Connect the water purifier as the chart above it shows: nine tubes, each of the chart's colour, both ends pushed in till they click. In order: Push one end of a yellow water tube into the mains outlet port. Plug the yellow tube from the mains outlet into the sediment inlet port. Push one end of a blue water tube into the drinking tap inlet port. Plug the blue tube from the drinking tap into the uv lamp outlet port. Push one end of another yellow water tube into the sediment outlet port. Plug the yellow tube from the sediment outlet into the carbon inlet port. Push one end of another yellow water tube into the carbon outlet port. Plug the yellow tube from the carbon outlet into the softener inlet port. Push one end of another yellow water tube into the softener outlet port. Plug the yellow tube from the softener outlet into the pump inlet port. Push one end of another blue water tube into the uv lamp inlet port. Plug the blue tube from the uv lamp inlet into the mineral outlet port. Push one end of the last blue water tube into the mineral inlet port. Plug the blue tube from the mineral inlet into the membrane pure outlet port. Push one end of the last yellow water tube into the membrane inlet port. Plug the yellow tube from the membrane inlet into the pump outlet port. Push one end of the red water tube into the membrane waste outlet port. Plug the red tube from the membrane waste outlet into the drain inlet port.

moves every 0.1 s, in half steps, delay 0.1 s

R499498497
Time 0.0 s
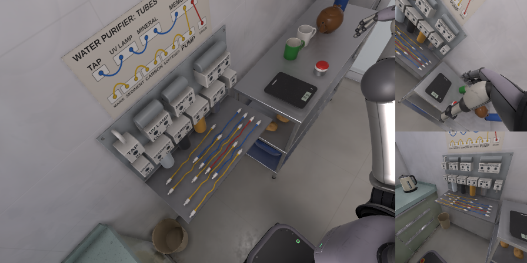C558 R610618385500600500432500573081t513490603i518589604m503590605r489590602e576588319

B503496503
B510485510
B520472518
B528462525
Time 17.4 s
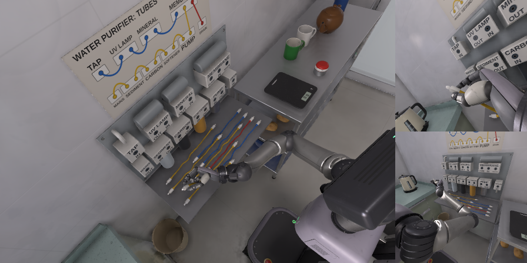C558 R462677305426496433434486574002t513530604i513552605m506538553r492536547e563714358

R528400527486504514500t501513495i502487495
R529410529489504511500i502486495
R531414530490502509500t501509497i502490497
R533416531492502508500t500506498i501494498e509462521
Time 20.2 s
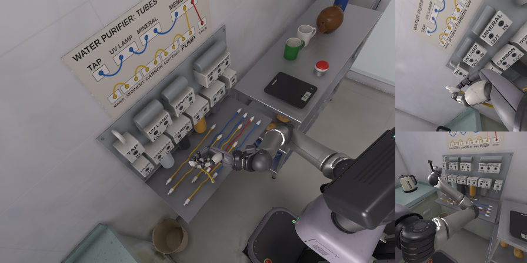C558 R474650309418473450444526579002t512530604i513552606m506538553r492536547e555703358

R507518477455508479500t501509497i501491497
R503534482454508476500
R495554487454508476500
R489572491454508476500
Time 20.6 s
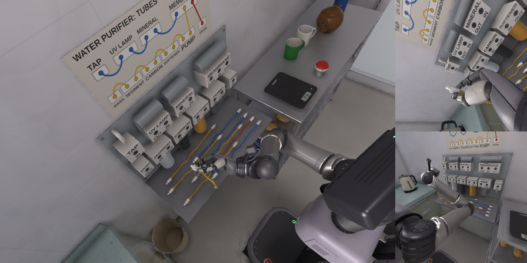C558 R475653306412472461452552571002t512530604i513553605m506538553r492536547e549705353

R482588497455508479500e497560466
R478600500455508479500e508570466
R475608503455508479500e513572464
R472610504455508479500e518568466
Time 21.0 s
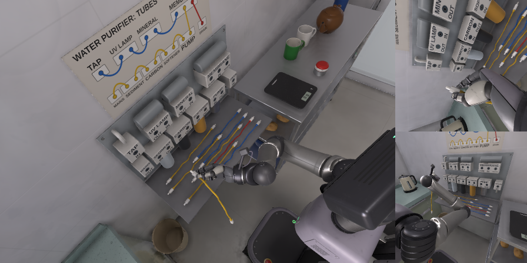C558 R472668306408475471463574556002t512531604i513553605m506538553r492536547e549715347

R465606505455508479500e515560465
R457598504455506477500e509550463
R444582505457506478500
R434568507460506481500
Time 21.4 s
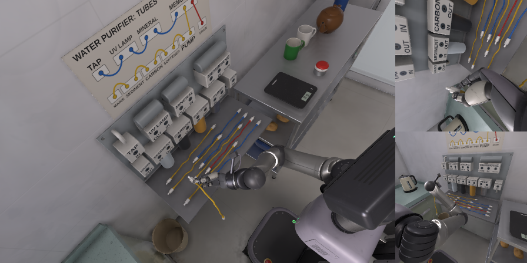C558 R466685308404481481475590536002t512531604i513553605m506538553r492536547e551724341

R423550507464506483500
R416540508466506483500t503510497i502489497e467486475
R414530509468506484500t503512496i502487496e462464493
R411526511469506485500t503514495i503484494e463448506
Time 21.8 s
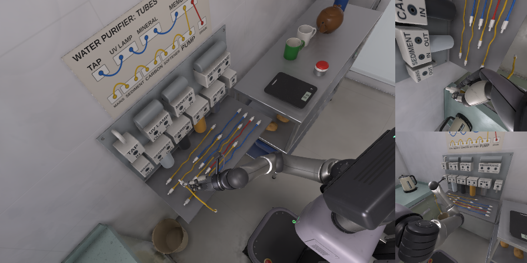C558 R453694309402487488485597517002t512531604i513553606m506538553r492536547e547723337

R412520513469506485500t502516494i503482493e462434512
R414516518471504486500t502518493i503481492e463436506
R427508519476504490500t503519492i503480492e468440504
R440502520482502492500e472446504
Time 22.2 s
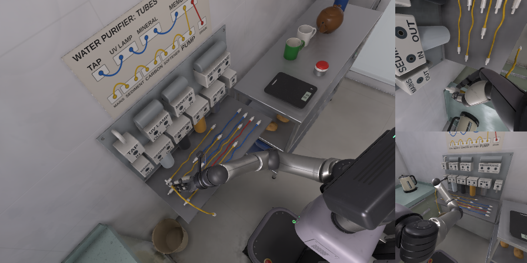C558 R438698311400494492494600501001t511531604i513552605m506538553r492536547e540713338

R453492524487502495500e480454502
R461488527489502495500e482452506
R464484530491502496500t503515494i503483493e485452505
R466482529491502496500t503509497i502488496r500501499e484454502
